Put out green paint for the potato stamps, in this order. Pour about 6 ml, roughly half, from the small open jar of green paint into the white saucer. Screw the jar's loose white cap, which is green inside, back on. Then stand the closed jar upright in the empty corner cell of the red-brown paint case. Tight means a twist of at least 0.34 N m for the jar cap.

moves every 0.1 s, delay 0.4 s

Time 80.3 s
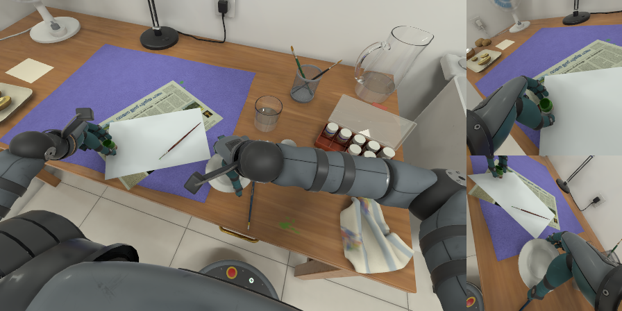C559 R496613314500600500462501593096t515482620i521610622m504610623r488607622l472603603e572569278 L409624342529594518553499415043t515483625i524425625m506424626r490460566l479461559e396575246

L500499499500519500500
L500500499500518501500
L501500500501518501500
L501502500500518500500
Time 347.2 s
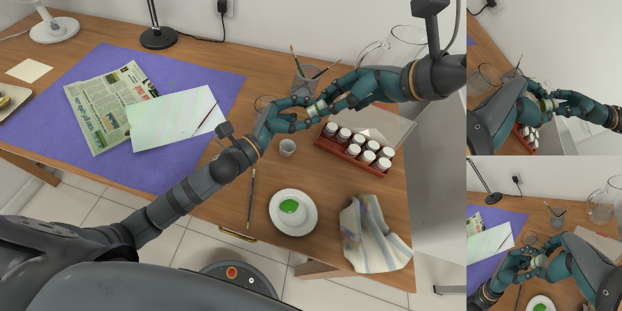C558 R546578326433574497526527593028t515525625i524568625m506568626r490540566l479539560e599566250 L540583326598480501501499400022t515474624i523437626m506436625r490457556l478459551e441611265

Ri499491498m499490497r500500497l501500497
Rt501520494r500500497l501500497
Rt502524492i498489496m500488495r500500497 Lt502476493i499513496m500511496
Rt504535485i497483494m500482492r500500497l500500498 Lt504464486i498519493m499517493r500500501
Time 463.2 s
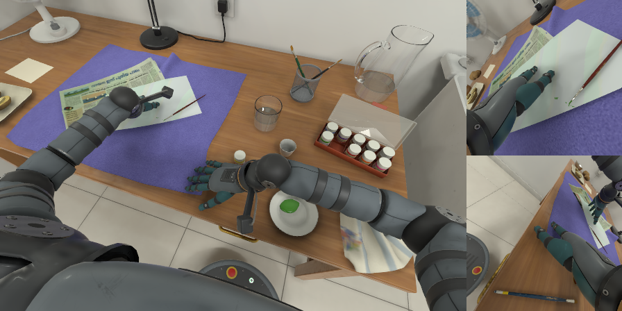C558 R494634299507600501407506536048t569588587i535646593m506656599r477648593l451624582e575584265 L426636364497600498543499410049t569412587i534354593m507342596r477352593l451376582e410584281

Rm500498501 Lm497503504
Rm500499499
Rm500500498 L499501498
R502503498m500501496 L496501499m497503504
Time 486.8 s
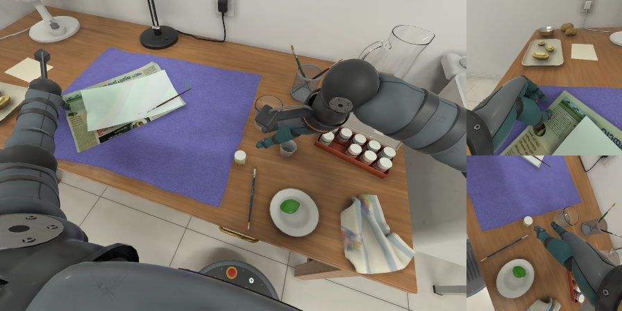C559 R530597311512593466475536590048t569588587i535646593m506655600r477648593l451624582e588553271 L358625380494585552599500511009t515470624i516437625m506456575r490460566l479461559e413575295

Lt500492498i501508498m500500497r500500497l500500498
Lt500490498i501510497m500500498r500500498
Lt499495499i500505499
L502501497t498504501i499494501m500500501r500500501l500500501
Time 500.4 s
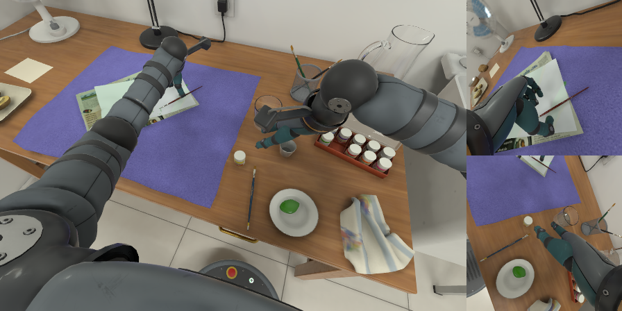C558 R530599306513593467474536590048t569588587i535646593m506655600r477648593l451624582e588555267 L450623389501600499564499423027t516485611i517430608m506456575r490460566l479461560e443579305

L501503498t499502499i500504499m500500498r500500499l500500499
L500502498t500500499i499500500m499500500r499500500l501500500
L500501498t501496500l500500501
Li500498500m500500501r500500501l500500501
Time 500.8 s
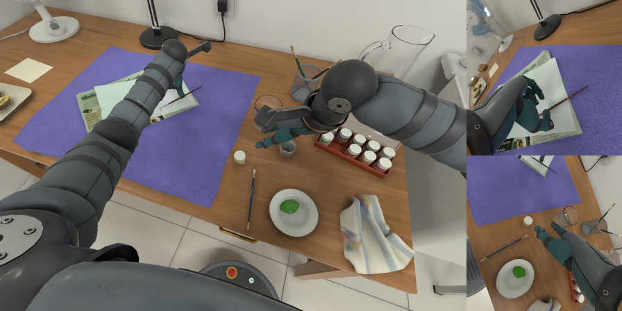C558 R530599306513593467474536590048t569588587i535646593m506655600r477648593l451624582e588555267 L451625389501600499564499423012t517473607i518436608m506456575r490460566l479461560e443580305

L501500498t500499499i500502499m500500499r501500500l500500499
Lt500499500i500500501m501500500l501500500
Li500500501
Li500499500m500500501
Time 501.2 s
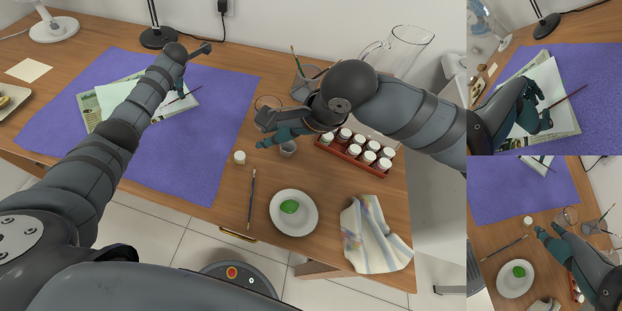C558 R530599306513593467474536590048t569588587i535646593m506655600r477648593l451624582e588555267 L451626388501600499564499423011t517472606i518437608m506456574r490460566l479461560e444580305

hold
hold
hold
hold
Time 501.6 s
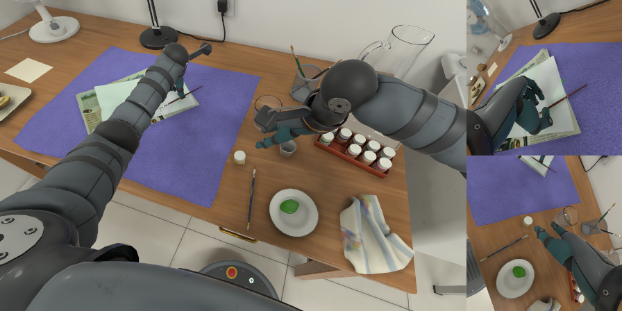C558 R530599306513593467474536590048t569588587i535646593m506655600r477648593l451624582e588555267 L451627388501600499564499423008t517470607i518437608m507456574r491460566l479461560e444580305

hold
hold
hold
hold
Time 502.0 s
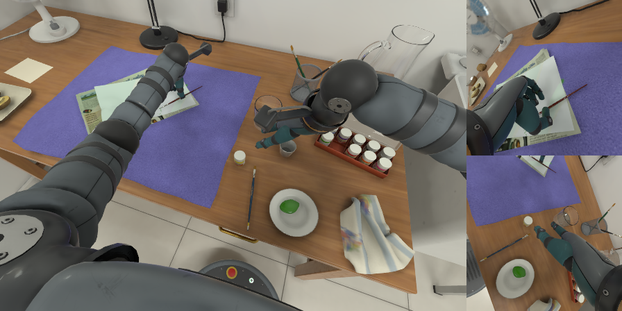C558 R530599306513593467474536590048t569588587i535646593m506655600r477648593l451624582e588555267 L451627388501600499564499423008t518470607i518436608m506456575r491460566l479461560e444580305

hold
hold
hold
L500501498
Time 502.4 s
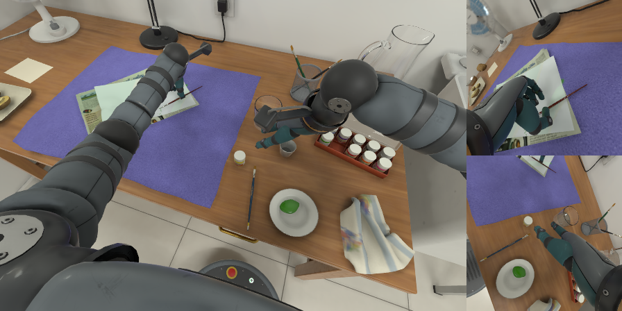C558 R530599306513593467474536590048t569588587i535646593m506655600r477648593l451624582e588555267 L451627388501600499564499423008t518470607i518436608m506456575r491460566l479461560e444580305

L500503498
L500507497
L500509496
L500509496
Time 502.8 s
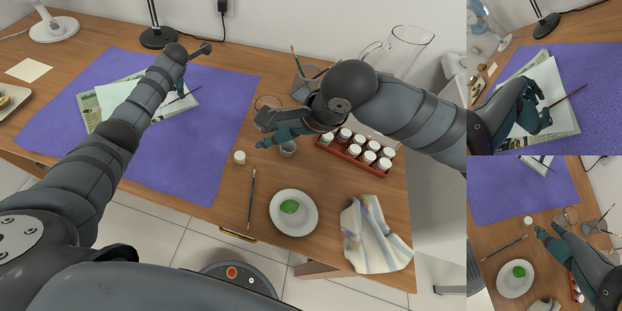C558 R530599306513593467474536590048t569588587i535646593m506655600r477648593l451624582e588555267 L451627388501600499564499423008t518470607i518436608m506456575r491460566l479461560e444580305

L501508497
L501506498
L500503498
L500501498
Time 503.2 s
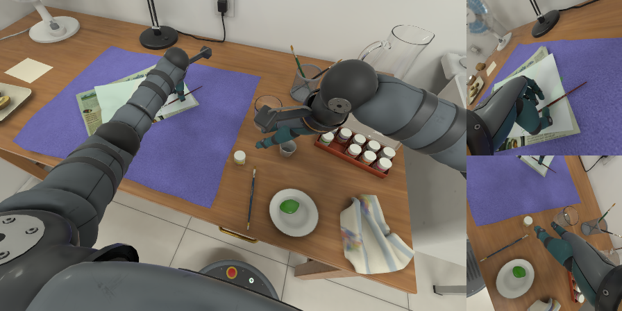C558 R530599306513593467474536590048t569588587i535646593m506655600r477648593l451624582e588555267 L451630388501600499564499423008t518470607i518436608m506456575r491460566l479461560e444581304

L500501498
hold
hold
hold
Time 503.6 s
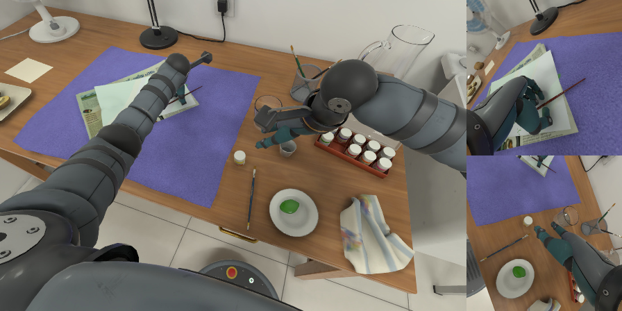C558 R530599306513593467474536590048t569588587i535646593m506655600r477648593l451624582e588555267 L451633388501600499564499423008t518470607i518436608m506456575r491460566l479461560e444582304

Lt500499500i500501501
Lt500495500i500504501
hold
Li501505500
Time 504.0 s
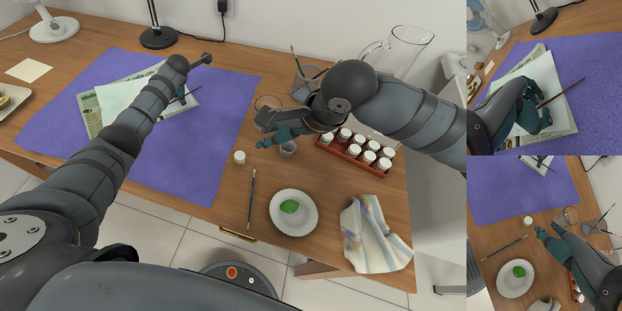C558 R530599306513593467474536590048t569588587i535646593m506655600r477648593l451624582e588555267 L451633388501600499564499423008t518470607i518436607m506456575r491460566l479461560e444582304

Li501505500
Lt500499500i501505500
Lt500498500i500505500
Lt500498500i500505500
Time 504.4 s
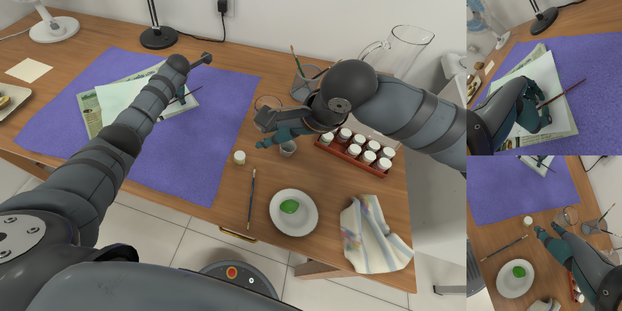C558 R530599307513593467474536590048t569588587i535646593m506655600r477648593l451624582e588555267 L450633388501600499564499423003t518466607i518439608m506456575r491460566l479461560e444582304

Lt500497500i500505500
Lt500502500i500501500
Lt500498498i501504498m500500499l500500499
Lt500496497i501505497m500500497r499500497l500500497
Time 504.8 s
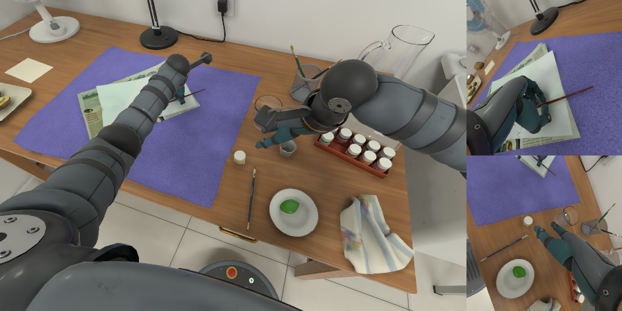C558 R530599307513593467474536590048t569588587i535646593m506655600r477648593l451624582e588555267 L450633388501600499564499423000t518464607i519444608m506456575r491460566l479461560e444582304

hold
Lm500500497r500500497l500500497
Lm500500497r500500497
Lm500500497l501499498
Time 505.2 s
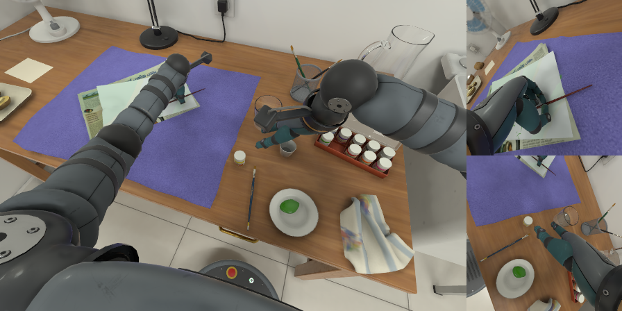C558 R530599307513593467474536590048t569588587i535646593m506655600r477648593l451624582e588555267 L450633388501600499564499423000t518464607i519446608m506457574r491460566l479461560e444582304

Lm500500497r500500497l501499498
hold
Lm500500497r500499498l500500498
hold
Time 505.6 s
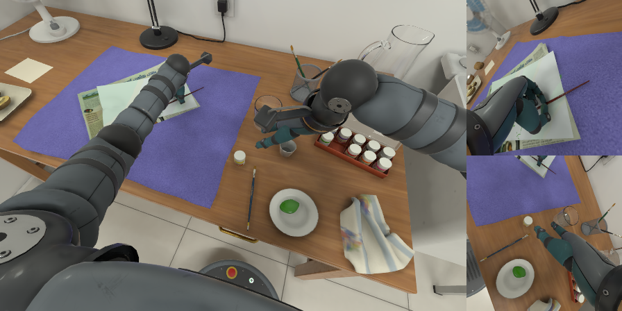C558 R530599306513593467474536590048t569588587i535646593m506655600r477648593l451624582e588555267 L450633388501600499564499423000t517463606i519447608m506456570r490460562l479461556e444582304

hold
L501499498m500499499r500499499l500499499
L501498498e500496503
L501495498
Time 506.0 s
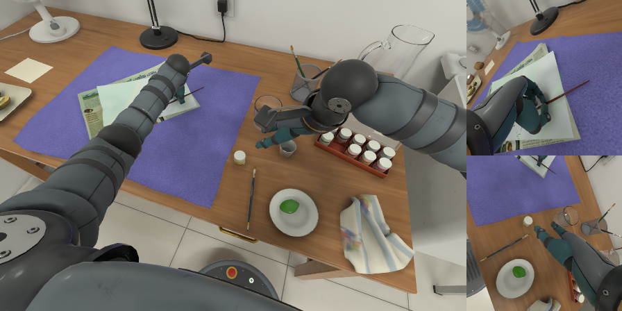C558 R530599306513593467474536590048t569588587i535646593m506655600r477648593l451624582e588555267 L450633388501600499564499423000t517463606i519447608m507456567r490460559l479460554e444582304

L500492498
L500491499
L500491499
L500492498
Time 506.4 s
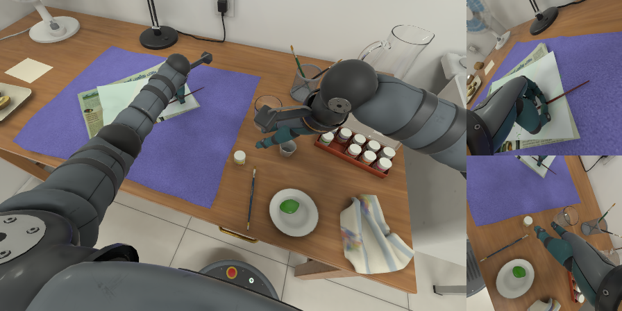C558 R530599306513593467474536590048t569588587i535646593m506655600r477648593l451624582e588555267 L451633388501600499564499423000t517463606i519447608m507456565r490459558l478459552e444582304

L501493498
L501495498
L500496499
hold
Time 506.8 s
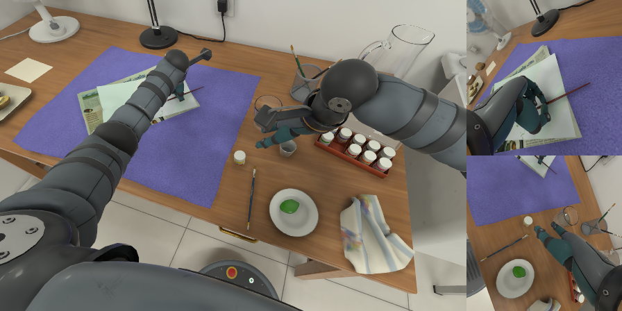C558 R530599306513593467474536590048t569588587i535646593m506655600r477648593l451624582e588555267 L450630388501600499564499423000t517463606i519447608m507455565r490459558l478459552e443581304

hold
L501499498
hold
hold
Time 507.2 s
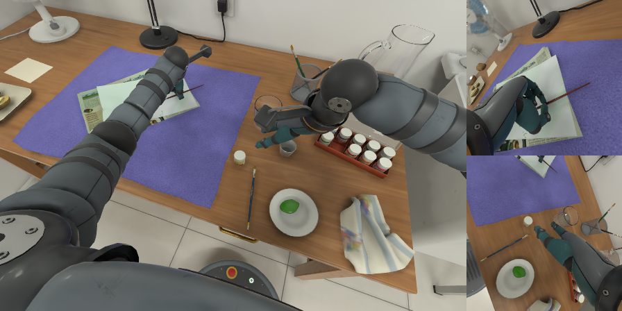C558 R530599306513593467474536590048t569588587i535646593m506655600r477648593l451624582e588555267 L451628388501600499564499423000t517463606i519447608m507455565r490459558l478459552e443581304

hold
L495499498500497500500
L489499498500494500500
L480499499500490500500
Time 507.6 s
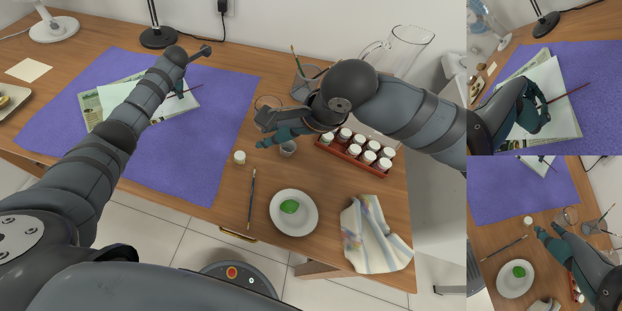C558 R530599306513593467474536590048t569588587i535646593m506655600r477648593l451624582e588555267 L451628388501600499564499423000t517463606i519447608m507455565r490459558l478459552e443580305

L473500499500487501500
L472501498501486501500
L475501498501487500500
L480502498500489500500
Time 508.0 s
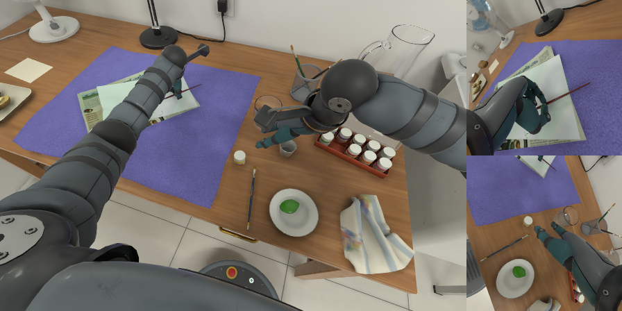C558 R530599306513593467474536590048t569588587i535646593m506655600r477648593l451624582e588555267 L448628388501600499567499426000t517463606i519447608m507455565r490459558l478459552e442580305

L485503498500492501500
L491504498500495501500
L496505498
L499505498
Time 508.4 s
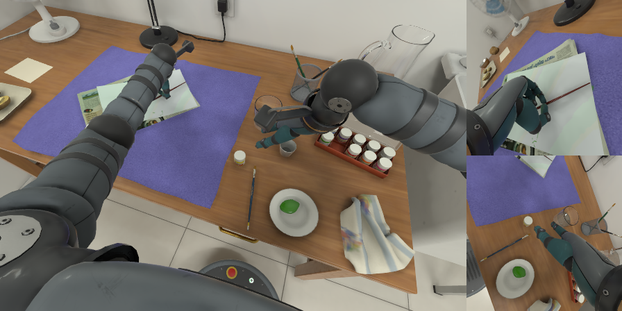C558 R530599306513593467474536590048t569588587i535646593m506655600r477648593l451624582e588555267 L436629388501600499581499441000t517463606i519447608m507455565r490459558l478459552e442577306

L500504497
L501503497
hold
L501500497
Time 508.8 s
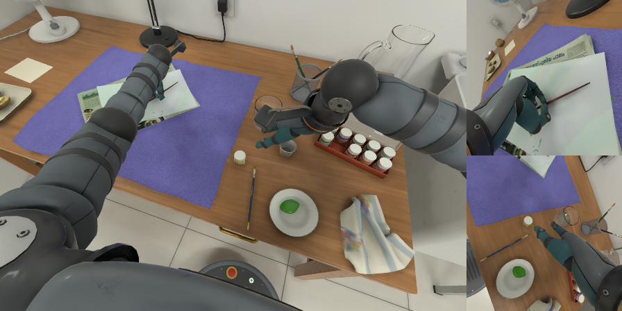C558 R530599306513593467474536590048t569588587i535646593m506655600r477648593l451624582e588555267 L432631388500600499586499448000t517463606i519447608m507455565r490459558l478459552e444575308

hold
hold
hold
hold
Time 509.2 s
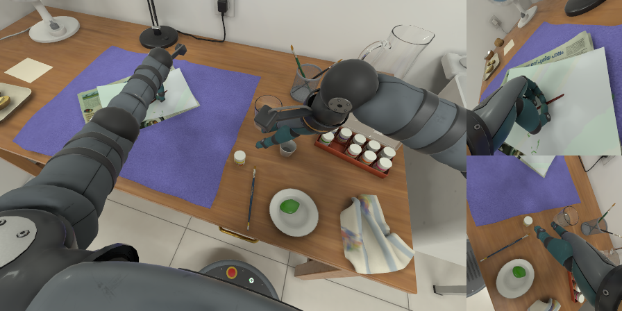C558 R530599306513593467474536590048t569588587i535646593m506655600r477648593l451624582e588555267 L432633388500600499586500448000t517463606i519447608m507455565r490459558l478459552e445575308

Lr499499499
Lt501498499i501502498m500500501r499500501l500500501
Lt501502500i500496499m500502504l501502503
Lt500506502i499492500m500503506r500501506l501502505
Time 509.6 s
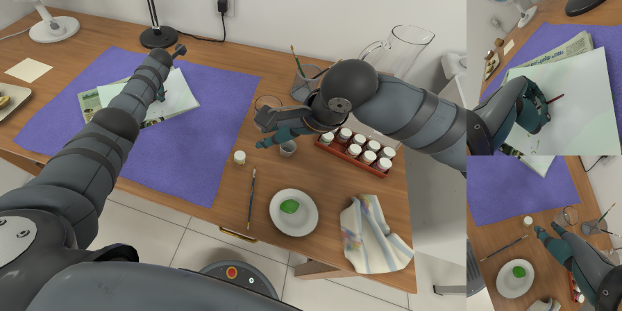C558 R530599306513593467474536590048t569588587i535646593m506655600r477648593l451624582e588555267 L432633388500600499586500448000t517463606i519447608m507455565r490459558l478459552e445575308

Lt500506501i499491501m500501507r500501504l500501503
Li498492501m500499506l500500502
Lt500503500i499494501r500500502l500500502
Li499496501
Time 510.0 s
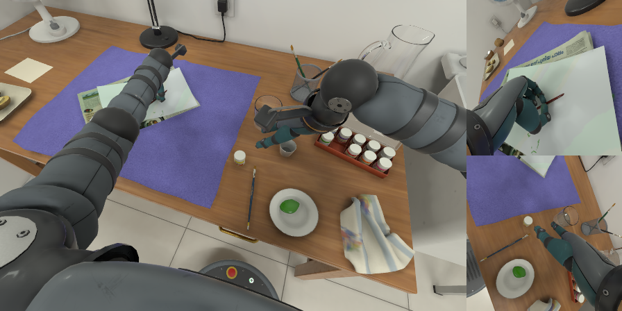C558 R530599306513593467474536590048t569588587i535646593m506655600r477648593l451624582e588555267 L431633388500600499586499448000t518463606i519446607m507456566r490459559l478459553e445575308

Li499497501r500500502l500500502
L500496498r500500502
L500493498t500498499i500502499m500500499r500500501
L500487497t500496498i501505498m500500497r500500497l501500497
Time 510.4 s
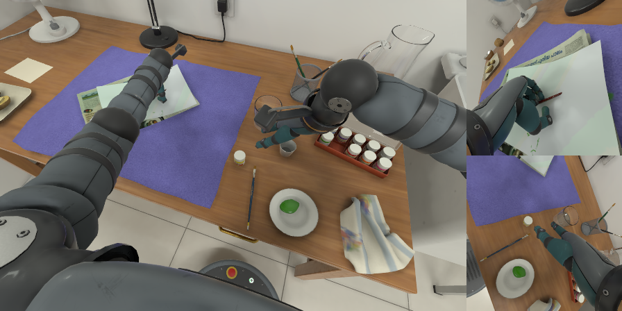C558 R530599306513593467474536590048t569588587i535646593m506655600r477648593l451624582e588555267 L432633388500600499585499448007t518469606i518437607m507457574r490459563l478461557e445575308

L500482497t500496499r500500497
L500480494501501499500t500501501i500499501m500500501r500500502l501500501
L500479489502502498500i500498502r500500502l500500502
L499480481503505496500r500500502
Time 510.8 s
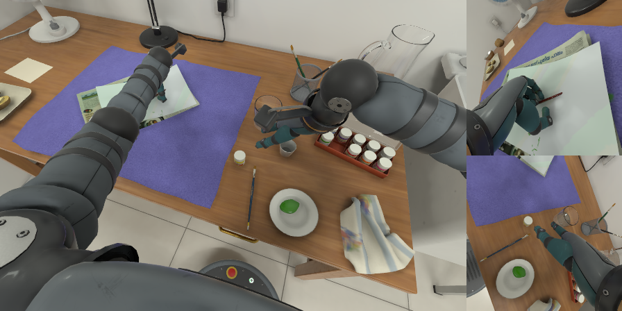C558 R530599306513593467474536590048t569588587i535646593m506655600r477648593l451624582e588555267 L431632388500600499585500448008t518469606i517435608m507457574r490459565l478461559e445575308

L498481475505507495500r500500501l500500501
L497481470506508495500e459510472
L496480465507510493500
L496480461507512492500
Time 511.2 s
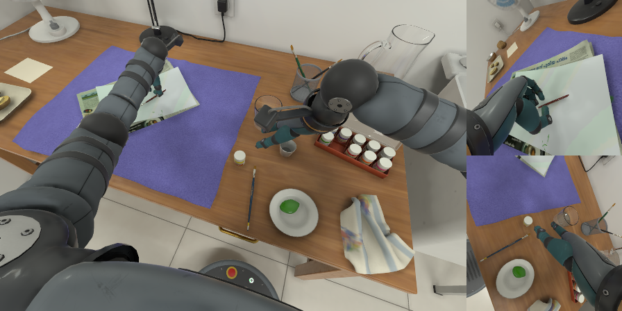C558 R530599306513593467474536590048t569588587i535646593m506655600r477648593l451624582e588555267 L431624386501600501585499447006t518468606i518437608m507457574r490460565l479461559e438577305

L496480461507512493500
L497480463507511493500
L498481465506511493500e474495462
L498483469505510493500e487507465
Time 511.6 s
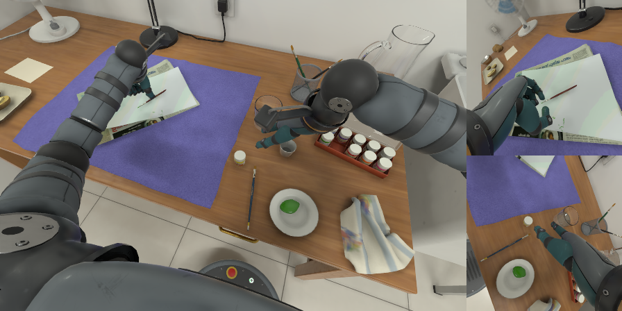C558 R530599306513593466474536590048t569588587i535646593m506655600r477648593l451624582e588555267 L430615374510599509577498436007t518469606i518437608m507457574r490460566l479461560e419582292

L498488478504507495500
L498493487503504497500
hold
L500499498
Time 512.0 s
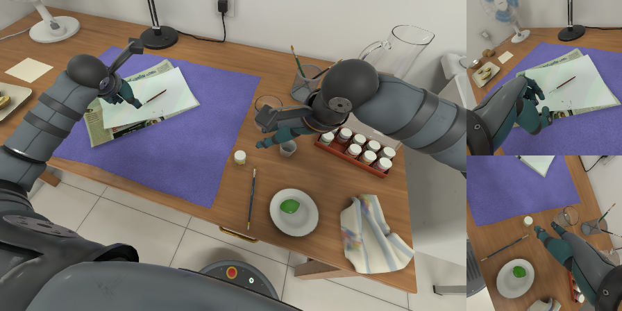C558 R530599307513593466474536590048t569588587i535646593m506655600r477648593l451624582e589555267 L429607358522596517564499424007t518469606i518437608m507457574r490460566l479461560e403580274

hold
hold
L500503504499499502500t500501500i499499500
L501508512497497503500
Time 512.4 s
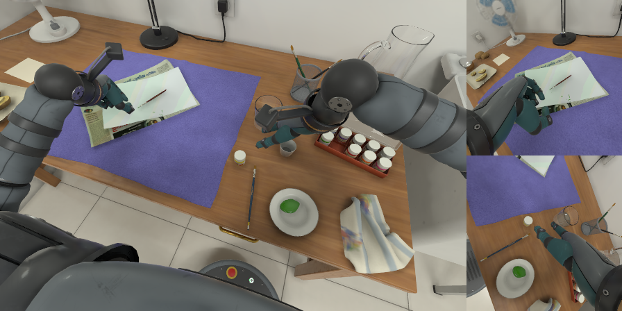C558 R530599307513593466474536590048t569588587i535646593m506655600r477648593l451624582e589556268 L429603352528594520559500419007t518469606i518437608m507457574r490460566l479461560e402583266

L501514522496495504500
L501520531494494506500
L501522535494493508500
L502523536494493508500
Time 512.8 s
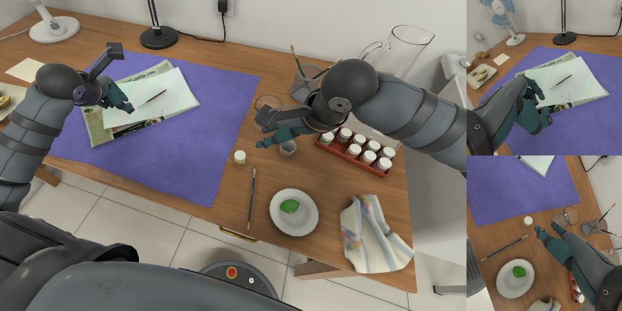C558 R530599307513593467474536590048t569588587i535646593m506655600r477648593l451624582e588555268 L429604353527594519559499419007t518469606i518437608m507457574r490460566l479461560e402582267

L503524537493493508500
L504523537494494508500
L504521533495494507500
L503518528495495506500
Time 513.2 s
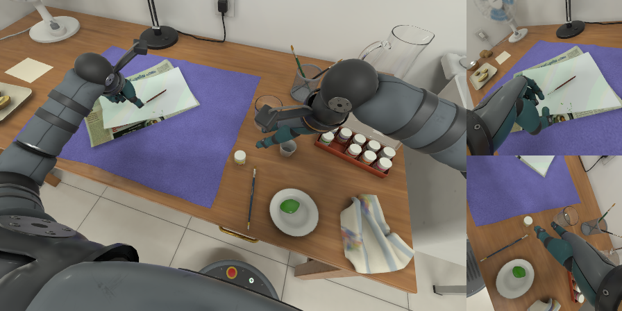C558 R530599307513593467474536590048t569588587i535646593m506655600r477648593l451624582e589555267 L429612366517598512566498425008t518469606i518436608m507457574r490460566l479461560e409581281

L502513520497496505500
L502508511499498504500
L502503504500499502500
hold
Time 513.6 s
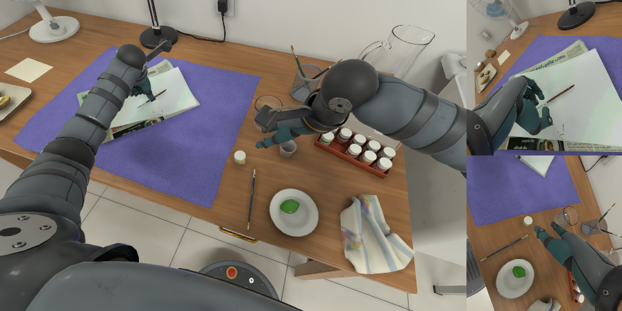C558 R530599307513593467474536590048t569588587i535646593m506655600r477648593l451624582e588555267 L429623382506600503574498432008t518469606i518436608m507457574r490460566l479461560e427582297

hold
L501500498
hold
L501500498
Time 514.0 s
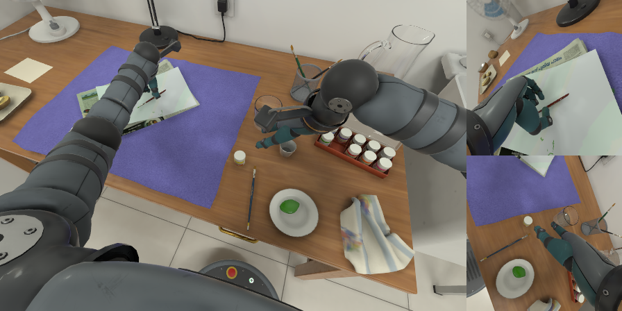C558 R530599306513593467474536590048t569588587i535646593m506655600r477648593l451624582e588555267 L429627388500600499576499435008t518469606i518436608m507457574r490460566l479461560e437577304

L501501498
L501503498
L501506497
L501508497
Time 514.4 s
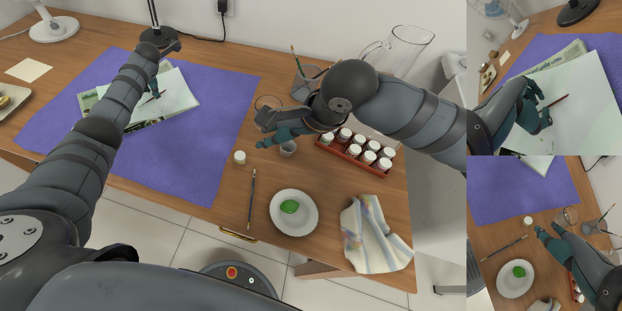C558 R530599306513593467474536590048t569588587i535646593m506655600r477648593l451624582e588555267 L429627388500600499576499436008t518469606i518436608m507457574r490460566l479461560e437578305

L501508497
L501505498
L500503498
L500502498
